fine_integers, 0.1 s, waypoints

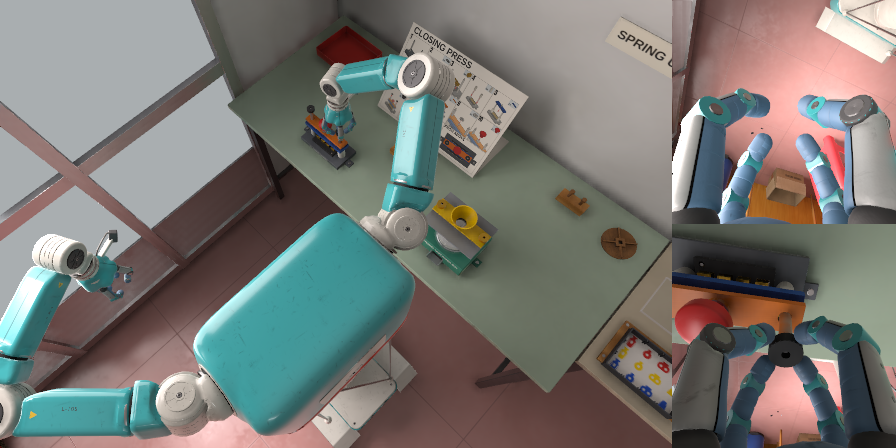R 411 -462 150, 0 3 -100, -81 59 2, 24, tips 0 -18 123, 19 0 123, 0 20 123, -19 0 123. L 415 269 274, 0 0 -100, -34 -94 0, 32, tips 0 23 123, 23 0 123, 0 -22 123, -23 0 123. Base. Camera -193 41 1258, 32 -23 -92, -69 -72 -6
41148,-46232,15047,-14127,27931,477,2445,0,-1829,12326,1925,0,12281,0,1956,12294,-1896,0,12304,41467,26919,27446,-30925,5377,-30,3186,0,2292,12296,2295,0,12279,0,-2234,12342,-2283,0,12327,0,0,0

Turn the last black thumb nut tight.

41070,-46203,15107,-20154,24050,474,705,0,-1388,12326,1543,0,12283,0,1513,12293,-1398,0,12304,41418,26953,27486,-31008,5393,11,3042,0,2272,12374,2305,0,12275,0,-2243,12338,-2234,0,12339,9,8,-9
